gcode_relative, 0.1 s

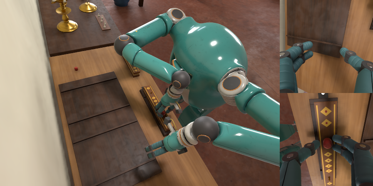R 283 129 69, 6 1 -100, 100 -2 6, 26, tips 0 -22 146, 12 21 147, -12 21 147. L 428 295 150, 35 -22 -91, -94 -8 -34, 58, tips 0 38 145, 12 -37 146, -12 -37 146. Base. Camera 644 445 793, -33 -51 -80, -91 41 11

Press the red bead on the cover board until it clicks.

T1 G91 G1 X0.0 Y0.0 Z0.0 A0.0 B0.0 C0.0 S19.8
T1 M100 (thumb) 0.0 6.8 -0.3
T1 M100 (index) 0.0 -5.3 -0.1
T1 M100 (middle) 0.0 -5.3 -0.1
T2 G91 G1 X0.0 Y0.0 Z0.0 A0.0 B0.0 C0.0 S58.7
